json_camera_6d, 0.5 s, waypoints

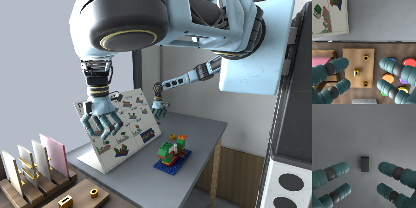R 16 104 1103, 1 97 26, -62 21 -76, 38, tips 19 -27 112, 19 27 112, -19 27 112, -19 -27 112. L -168 103 503, 1 97 26, 83 14 -53, 41, tips 19 28 113, 19 -28 113, -19 -28 113, -19 28 113. Base. Camera 421, 0 -97 -26
{"right": {"position": [0.016, 0.104, 1.103], "rotation": [0.785, 0.153, -0.600, -0.620, 0.207, -0.757], "gripper": 0.038, "thumb": [0.019, -0.027, 0.112], "index": [0.019, 0.027, 0.112], "middle": [-0.019, 0.027, 0.112], "ring": [-0.019, -0.027, 0.112]}, "left": {"position": [-0.168, 0.103, 0.503], "rotation": [0.551, -0.219, 0.805, 0.834, 0.139, -0.534], "gripper": 0.041, "thumb": [0.019, 0.028, 0.113], "index": [0.019, -0.028, 0.113], "middle": [-0.019, -0.028, 0.113], "ring": [-0.019, 0.028, 0.113]}, "base": [0.000, 0.000, 0.000]}

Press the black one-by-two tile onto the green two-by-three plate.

{"right": {"position": [0.014, 0.108, 1.103], "rotation": [0.787, 0.158, -0.597, -0.617, 0.209, -0.758], "gripper": 0.038, "thumb": [0.019, -0.026, 0.111], "index": [0.019, 0.026, 0.111], "middle": [-0.019, 0.026, 0.111], "ring": [-0.019, -0.026, 0.111]}, "left": {"position": [-0.168, 0.103, 0.504], "rotation": [0.551, -0.220, 0.805, 0.834, 0.138, -0.534], "gripper": 0.041, "thumb": [0.019, 0.028, 0.112], "index": [0.019, -0.029, 0.113], "middle": [-0.019, -0.028, 0.113], "ring": [-0.019, 0.028, 0.113]}, "base": [0.000, 0.000, 0.000]}
